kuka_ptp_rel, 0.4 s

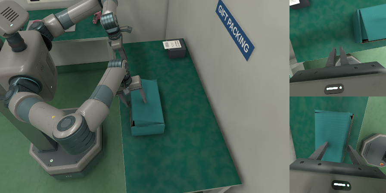R joints 120 44 -109 119 -85 78 -16, 572 -214 121, 25 -1 -97, -97 2 -25, 84. L joints 103 28 -81 117 94 -98 87, 538 76 152, 23 -1 -97, -4 -100 0, 15. Torso joints 539. Base. Camera 542 -829 977, 7 60 -80, 99 -12 0

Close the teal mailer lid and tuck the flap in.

R: PTP_REL {A1 -1.65, A2 -1.19, A3 0.67, A4 -4.57, A5 7.73, A6 3.67, A7 -4.18}
R: GRIP(96.1)
L: PTP_REL {A1 0.08, A2 0.02, A3 0.05, A4 0.21, A5 0.06, A6 -0.03, A7 0.19}
